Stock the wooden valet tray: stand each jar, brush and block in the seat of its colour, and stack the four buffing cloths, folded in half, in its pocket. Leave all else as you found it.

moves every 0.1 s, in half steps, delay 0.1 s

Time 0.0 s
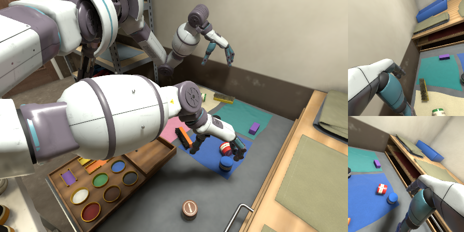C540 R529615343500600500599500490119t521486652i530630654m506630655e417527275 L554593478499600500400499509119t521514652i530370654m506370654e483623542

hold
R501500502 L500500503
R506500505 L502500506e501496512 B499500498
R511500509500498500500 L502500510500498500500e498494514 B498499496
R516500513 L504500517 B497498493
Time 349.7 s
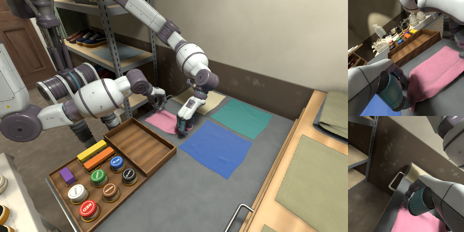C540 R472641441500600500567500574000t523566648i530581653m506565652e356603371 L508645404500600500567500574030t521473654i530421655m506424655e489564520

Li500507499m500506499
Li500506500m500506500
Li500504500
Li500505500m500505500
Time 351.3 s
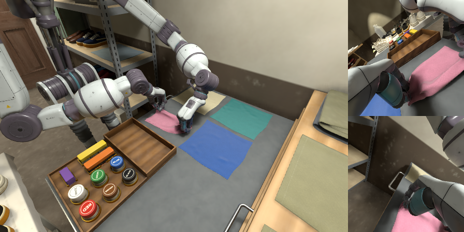C540 R472641441500600500567500574000t523566648i530581653m506565652e356603371 L508645404500600500567500574000t521459652i530441654m507445651e489564520

hold
Li498510496
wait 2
L500498500
L498496501
L498488501
L497478502
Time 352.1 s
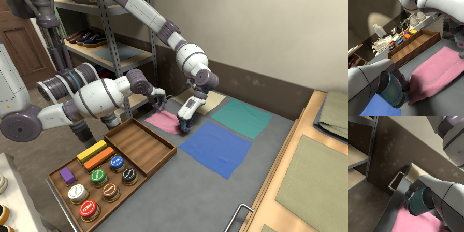C540 R472641441500600500567500574000t523566648i530581653m506565652e356603371 L508645404500600500567500574000t521459652i530441654m507445652e489564521

L497466502
L497464502
L497464502
L497464502
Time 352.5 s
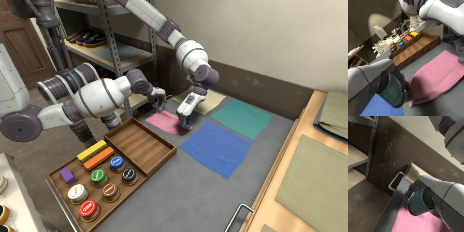C540 R472641441500600500567500574000t523566648i530581653m506565652e356603371 L507639405500600500567500574000t521459652i530441654m507445652e490562523

L496462505
L496462505
L498466504
L497472502
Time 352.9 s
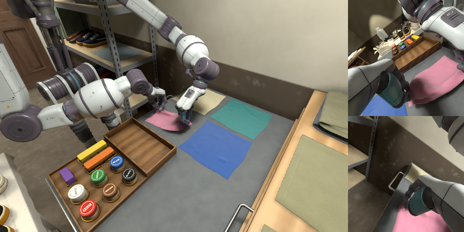C540 R472641441500600500567500574000t523566648i530581653m506565652e356603371 L507632406500600500567500574000t521459652i530441654m507445652e491559525

L498480501
L498488501
hold
L500498500
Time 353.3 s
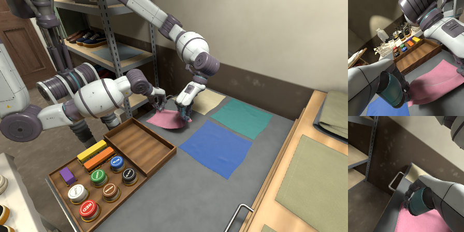C540 R472641441500600500567500574000t523566648i530581653m506565652e356603371 L506627406500600500567500574000t521459652i530441654m507445652e492558527

hold
hold
hold
hold
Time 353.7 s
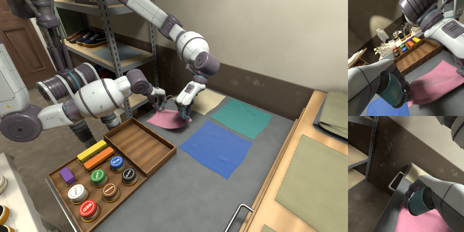C540 R472641441500600500567500574000t523566648i530581653m506565652e356603371 L506627406500600500567500574000t521459652i530441654m507445652e492558527

hold
hold
hold
hold
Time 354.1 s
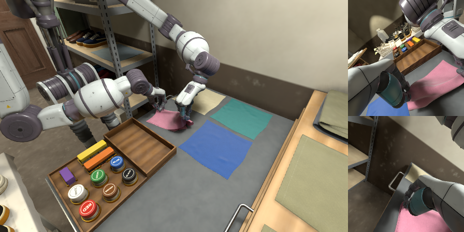C540 R472641441500600500567500574000t523566648i530581653m506565652e356603371 L506627406500600500567500574000t521459652i530441654m507445652e492558526

hold
hold
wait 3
Le492510499
Le477530494
